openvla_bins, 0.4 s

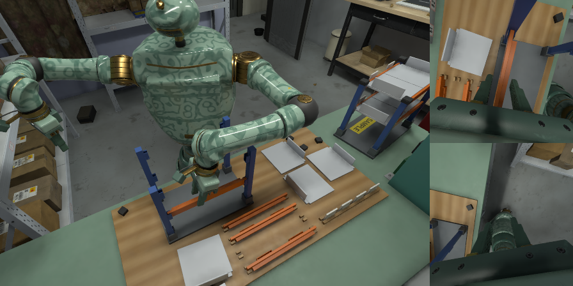R -505 5 755, 5 70 71, -81 -39 44, 36. L -52 164 710, -19 77 61, -43 -63 65, 35. Base. Camera 813, -5 -70 -71

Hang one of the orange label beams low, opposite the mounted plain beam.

128 128 128 128 128 128 84 187 125 92 134 137 119 91 128 128 128
